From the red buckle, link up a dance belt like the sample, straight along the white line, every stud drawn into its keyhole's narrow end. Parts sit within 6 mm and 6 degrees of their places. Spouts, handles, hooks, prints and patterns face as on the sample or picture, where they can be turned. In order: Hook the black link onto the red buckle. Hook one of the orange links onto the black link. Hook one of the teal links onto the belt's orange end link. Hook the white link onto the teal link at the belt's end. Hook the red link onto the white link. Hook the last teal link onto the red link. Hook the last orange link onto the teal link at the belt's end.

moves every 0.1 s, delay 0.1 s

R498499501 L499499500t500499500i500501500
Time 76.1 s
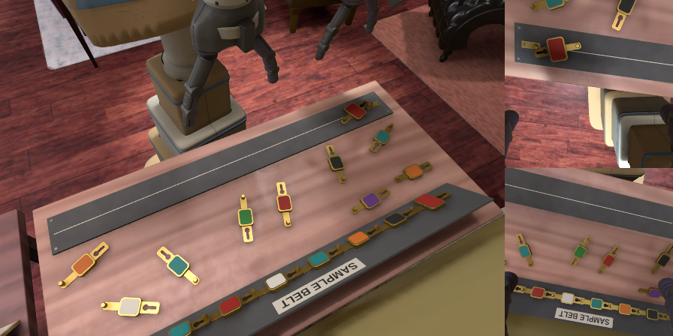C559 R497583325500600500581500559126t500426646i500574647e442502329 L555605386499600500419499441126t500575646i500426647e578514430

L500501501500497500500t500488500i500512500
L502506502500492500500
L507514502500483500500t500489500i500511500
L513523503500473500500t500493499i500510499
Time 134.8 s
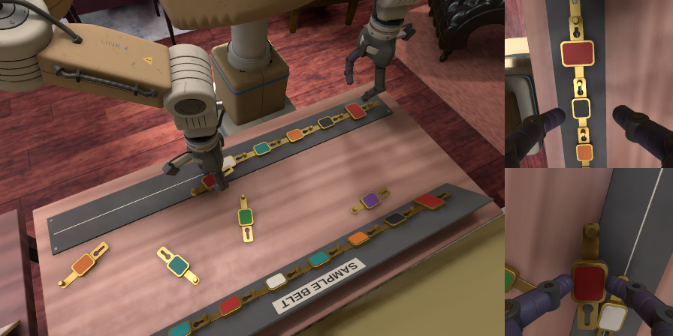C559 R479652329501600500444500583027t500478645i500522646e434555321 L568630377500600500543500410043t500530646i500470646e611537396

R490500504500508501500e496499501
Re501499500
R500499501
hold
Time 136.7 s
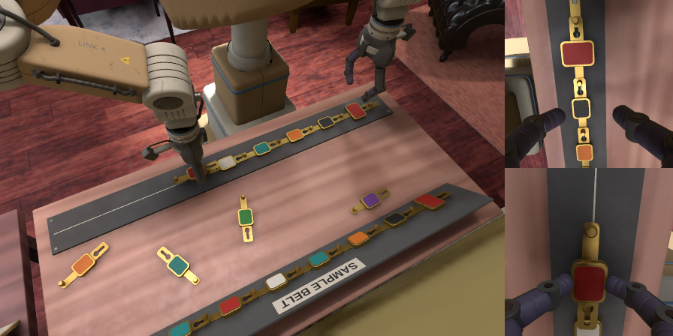C559 R472654335500600500457500590027t500478645i500522646e428557322 L568630377500600500543500410043t500530646i500470646e611537395

R500506501
R501506501
R501505501
R499502501
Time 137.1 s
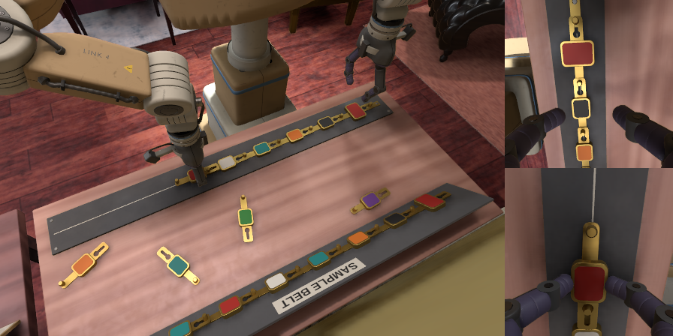C559 R472658335500600501457500590027t500478645i500522646e428559323 L568630377500600500543500410043t500530646i500470646e611537395

R498500500
R496499499
R494498498
R492498497
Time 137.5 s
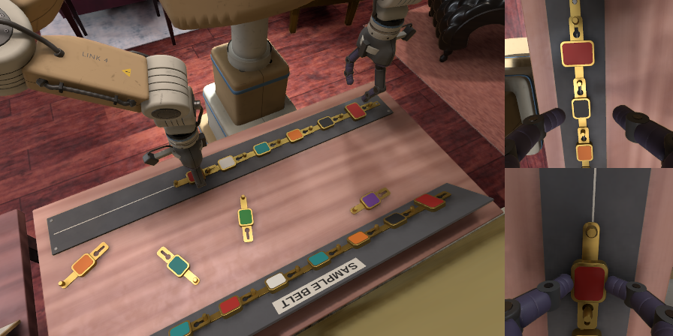C559 R471658335500600500457500590027t500478645i500522646e428559323 L568630377500600500543500410043t500530646i500470646e611537395

R492499497
R493499497
R495499499t500517494i500474490
Rt500506498i500491497
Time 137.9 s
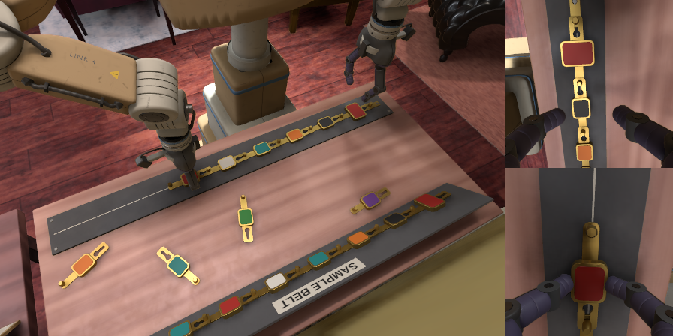C559 R468659333500600500457500590027t500478645i500522646e424559324 L568630377500600500543500410043t500530646i500470646e611537395

Rt500499500i500501500
R500499501t500497500i500503500
Rt500495500i500505500
Rt500494500i500506500
Rt500493500
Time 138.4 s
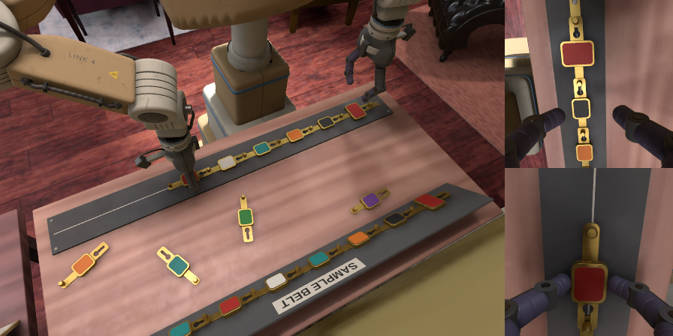C559 R467659333500600500457500590034t500475645i500525646e424559324 L568630377500600500543500410043t500530646i500470646e611537395

R500498501
R500494501t500498501
R500489501t500501501
R501483498500502500500
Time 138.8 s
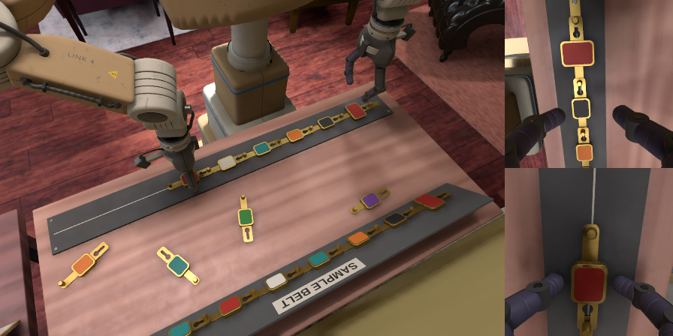C559 R467658333500600500457500590045t500468646i500530646e423559324 L568630377500600500543500410043t500530646i500470646e611537395

R501480493500506500500t500501500
R501483480500514500500
R501489466500522500500e499489499
R501494451500531500500
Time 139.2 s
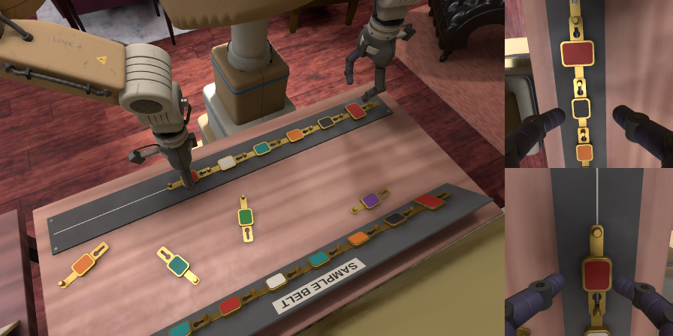C559 R467652329500600500466500594044t500470646i500530646e422554324 L568630377500600500543500410043t500530646i500470646e611537395

R501497442500537500500
R501499439500539500500
R501499437499540501500
R501501443499536501500
